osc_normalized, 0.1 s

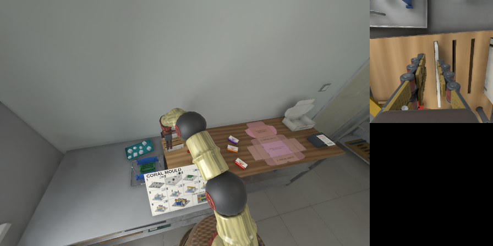R 689 248 976, -1 1 -100, 98 18 -1, 20. Base. Camera 63 186 1834, 71 -8 -70, -10 -99 0

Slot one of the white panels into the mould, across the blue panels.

[0.037, -0.081, -0.016, 0.001, -0.005, 0.005, 0.70, 0.000, 0.000, 0.000]
